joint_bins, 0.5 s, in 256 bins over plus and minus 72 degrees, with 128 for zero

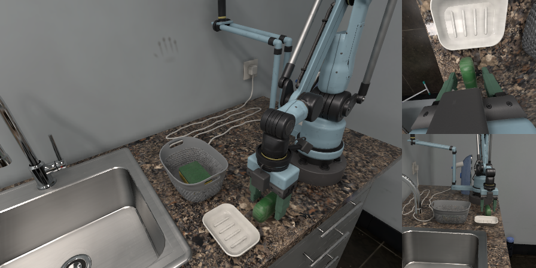R joints -10 0 145 0 90 5, 237 41 41, 0 0 -100, 9 -100 0, 60. Camera 534 279 461, -42 -74 -52, -85 53 -7

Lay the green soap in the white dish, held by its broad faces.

128 128 128 128 128 128 0
